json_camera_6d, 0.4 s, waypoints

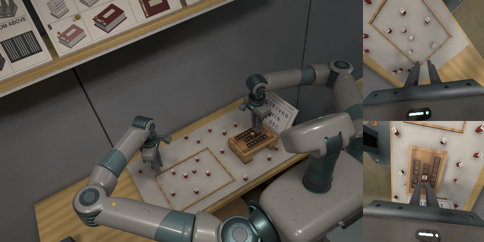R 346 37 1370, 17 70 69, -47 -56 68, 15. L -97 201 1283, 17 70 69, -13 71 -69, 26. Base. Camera 1968, -17 -71 -69
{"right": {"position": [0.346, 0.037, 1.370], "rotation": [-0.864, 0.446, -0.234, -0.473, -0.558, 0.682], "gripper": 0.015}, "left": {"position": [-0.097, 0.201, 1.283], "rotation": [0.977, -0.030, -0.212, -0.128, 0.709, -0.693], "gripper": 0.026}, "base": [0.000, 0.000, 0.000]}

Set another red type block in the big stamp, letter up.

{"right": {"position": [0.346, 0.039, 1.372], "rotation": [-0.864, 0.444, -0.237, -0.473, -0.556, 0.683], "gripper": 0.009}, "left": {"position": [-0.096, 0.201, 1.283], "rotation": [0.977, -0.030, -0.212, -0.128, 0.709, -0.693], "gripper": 0.026}, "base": [0.000, 0.000, 0.000]}
